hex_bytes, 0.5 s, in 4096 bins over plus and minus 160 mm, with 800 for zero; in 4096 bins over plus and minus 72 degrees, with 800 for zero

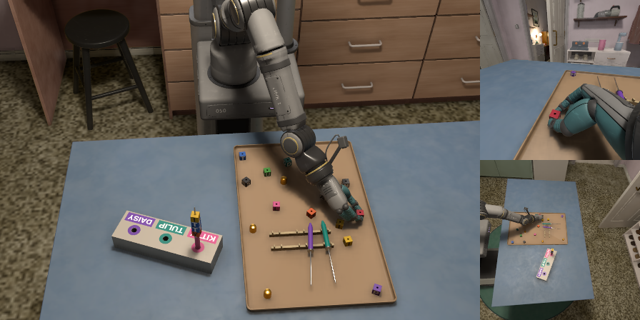R 272 997 809, 70 71 -1, -2 0 -100, 4, tips 13 27 104, 13 51 105, 6 37 57. Base. Camera 1852, 0 71 70, 100 0 0

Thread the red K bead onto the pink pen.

88E89F4C57C184C7EEFFF8008008008008008008018017EB800800800
